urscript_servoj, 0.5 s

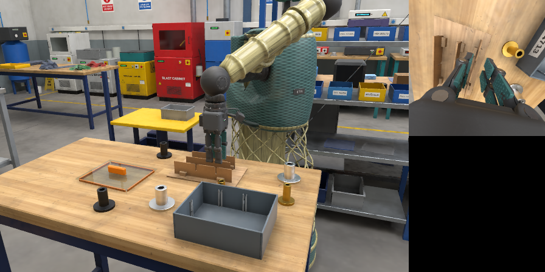R joints 122 -11 -60 108 -116 61 -131, 616 -571 975, 0 0 -100, 76 -65 0, 26. Torso joints 619. Base. Camera 1485 -887 1362, -90 29 -33, 31 95 -2
servoj([2.1256, -0.1962, -1.0453, 1.8850, -2.0237, 1.0675, -2.2853])
rq_move(195)
set_torso([0.619])
set_base([0.000, 0.000, 0.0000])

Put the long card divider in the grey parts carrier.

servoj([2.0898, -0.1729, -1.0032, 1.8998, -1.9720, 1.0078, -2.3225])
rq_move(196)
set_base([0.000, 0.000, 0.0001])
